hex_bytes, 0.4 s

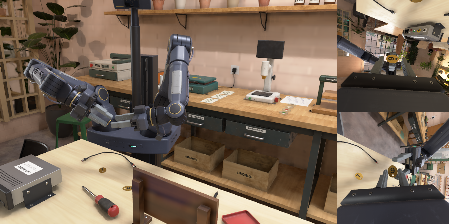R -221 326 939, 82 57 0, 57 -82 -11, 28. L -186 331 938, -98 17 9, -7 10 -99, 50. Camera 516, 0 30 95, 100 -1 0

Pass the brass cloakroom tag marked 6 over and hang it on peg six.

800800800800800800C377F98028CD8048007F28B7
